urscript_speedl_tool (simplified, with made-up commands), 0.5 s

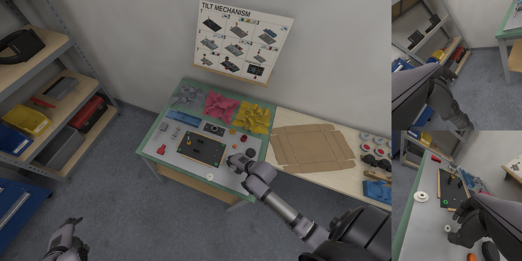R 193 849 267, -1 100 2, -58 -2 81, 30, tips 15 24 125, 22 69 125, 5 69 125, -11 40 66, -27 38 60. L -447 779 -23, 0 100 0, 58 0 -81, 96, tips 15 12 123, 26 -105 124, 5 -106 125, -16 -106 122, -40 -102 103. Base. Head -36 60. Camera 1668, 0 87 50, 100 0 0

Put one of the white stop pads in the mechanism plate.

right: speedl(in_tool([0.013, 0.004, 0.056, 0.00, 0.00, 0.00]), a=5)
right: rq_move(176)
right: set_thumb([0.000, 0.000, 0.000])
right: set_index([0.000, 0.000, 0.000])
right: set_middle([0.000, 0.000, 0.000])
right: set_ring([0.000, 0.000, 0.000])
right: set_little([0.000, 0.000, 0.000])
left: speedl(in_tool([0.000, 0.000, 0.000, 0.00, 0.00, 0.00]), a=5)
left: rq_move(0)
left: set_thumb([0.000, 0.000, 0.000])
left: set_index([0.000, 0.000, 0.000])
left: set_middle([0.000, 0.000, 0.000])
left: set_ring([0.000, 0.000, 0.000])
left: set_little([0.000, 0.000, 0.000])
set_base([0.000, 0.000, 0.000])
set_head([0.00, 0.00])
